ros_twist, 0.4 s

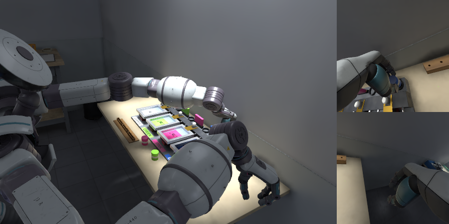R 724 -615 1035, 0 0 -100, 72 -70 0, 26, tips 21 35 153, 34 81 154, 9 81 154. L 963 -233 978, 0 0 -100, -97 -23 0, 29, tips 22 -32 153, 30 -81 155, 5 -81 155. Base. Camera 189 -933 1616, 47 75 -46, 86 -51 4

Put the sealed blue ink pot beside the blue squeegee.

right_twist: {linear: {x: 0.000, y: 0.000, z: 0.000}, angular: {x: 0.00, y: 0.00, z: 0.00}}
right_gripper: {position: 0.026}
right_thumb: {thumb_x: 0.000, thumb_y: 0.000, thumb_z: 0.000}
right_index: {index_x: 0.000, index_y: 0.000, index_z: 0.000}
right_middle: {middle_x: 0.000, middle_y: 0.000, middle_z: 0.000}
left_twist: {linear: {x: 0.003, y: 0.003, z: -0.006}, angular: {x: 0.00, y: 0.00, z: 0.00}}
left_gripper: {position: 0.014}
left_thumb: {thumb_x: 0.000, thumb_y: 0.000, thumb_z: 0.000}
left_index: {index_x: 0.000, index_y: 0.000, index_z: 0.000}
left_middle: {middle_x: 0.000, middle_y: 0.000, middle_z: 0.000}
cmd_vel: {linear: {x: 0.000, y: 0.000}, angular: {z: 0.000}}
